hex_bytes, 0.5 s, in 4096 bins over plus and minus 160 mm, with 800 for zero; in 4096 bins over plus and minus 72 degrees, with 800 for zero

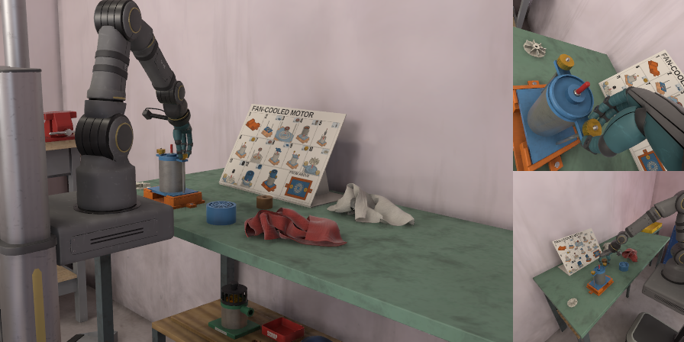R -211 312 1775, 0 100 0, 29 0 96, 20, tips 12 22 104, 20 56 105, 6 55 106. Base. Camera 463, 0 20 98, 100 -1 0

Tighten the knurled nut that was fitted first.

8027FE8048097FF969F9482391C7947EE7837D37F478C7BD800800800
